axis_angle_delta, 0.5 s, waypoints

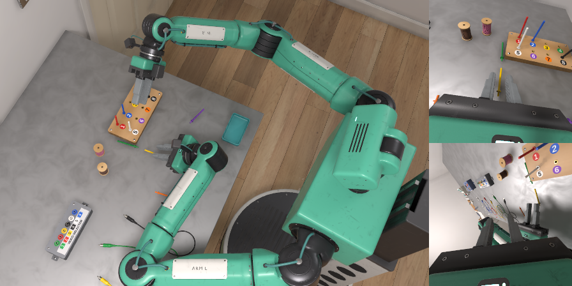R 672 45 206, -18 79 -58, -21 -61 -76, 28. L 578 98 41, 79 12 -60, 15 -99 -1, 21. Camera 264 551 1457, 12 -37 -92, -87 -49 8

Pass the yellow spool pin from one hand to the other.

right position: 0.0 0.0 0.0
left position: 0.3 -0.2 -2.4
